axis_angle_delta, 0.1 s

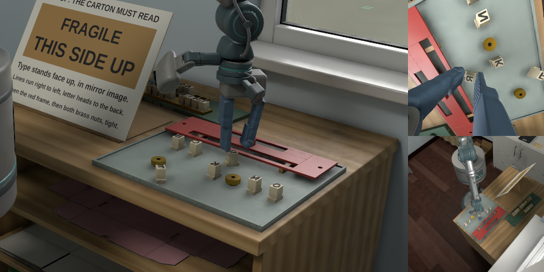R 552 -187 60, -1 0 -100, -93 38 1, 25. Base. Camera -241 -1151 576, 56 74 -37, 81 -58 6

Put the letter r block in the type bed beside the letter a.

position: 0.0 0.1 -0.2; rotation: 0.06 0.04 1.00 0.5
base: 0.0 0.0 0.0
